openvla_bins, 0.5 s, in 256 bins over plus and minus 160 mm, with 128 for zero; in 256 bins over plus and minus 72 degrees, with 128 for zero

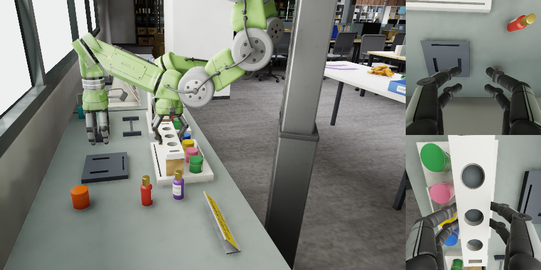R -118 8 1062, -3 92 39, -97 7 -23, 50, tips 18 -32 146, 18 34 146, -18 34 146, -18 -32 146. L -312 4 900, -2 92 39, 24 39 -89, 44, tips 19 30 146, 18 -30 146, -18 -30 146, -18 31 146. Base. Camera 536, 3 -92 -39

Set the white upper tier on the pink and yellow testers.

128 136 131 128 128 128 71 128 128 128 128 128 128 128 128 128 128 128 128 128 128 128 128 128 128 90 128 128 128 128 128 128 128 128 128 128 128 128 128 128 128
